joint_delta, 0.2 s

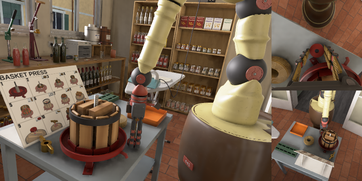R joints 25 8 46 112 0 14 -9, 375 -160 36, 0 0 -100, 28 96 0, 56. Torso joints 255. Base. Camera 644 467 460, -36 -89 -29, -93 34 11

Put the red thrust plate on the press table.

R500502502499500496500490 B500500500
